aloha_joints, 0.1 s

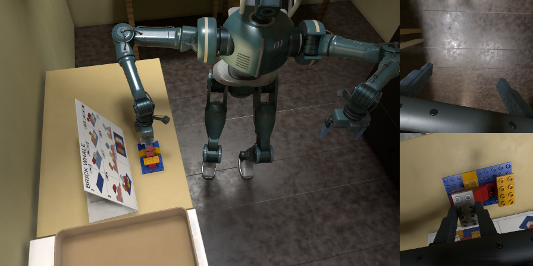R joints 25 95 -48 114 -96 67 -80, 320 -454 100, 0 -1 -100, 98 22 0, 31. L joints 119 46 -104 92 110 -97 44, 477 246 351, 0 0 -100, 0 100 0, 110. Torso joints 354. Base. Camera 1158 -295 1292, -59 5 -81, 2 100 4
[2.085, 0.808, -1.823, 1.604, 1.924, -1.687, 0.771, 1.00, 0.431, 1.657, -0.835, 1.994, -1.674, 1.173, -1.402, 0.28, 0.354, 0.000, 0.000, 0.000]

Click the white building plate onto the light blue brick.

[2.086, 0.808, -1.823, 1.603, 1.925, -1.688, 0.771, 1.00, 0.428, 1.656, -0.838, 2.000, -1.684, 1.168, -1.392, 0.01, 0.354, 0.000, 0.000, 0.000]
